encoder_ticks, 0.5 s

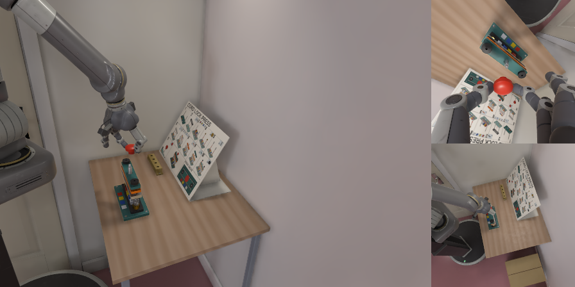R joints 73 -6 34 141 18 41 -168, 382 -171 1041, 29 5 -96, -12 99 2, 35, tips 0 -30 175, 30 94 176, 0 28 177, -30 97 176. Torso joints 789. Base. Camera -228 -884 1543, 77 45 -46, 54 -84 9
2874,1980,2435,3656,2248,2516,139,35,0,-30,175,30,94,176,0,28,177,-30,97,176,789,0,0,2048

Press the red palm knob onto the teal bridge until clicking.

2861,1993,2435,3681,2276,2480,133,21,0,-2,164,30,94,176,0,-16,156,-30,98,175,789,0,0,2048
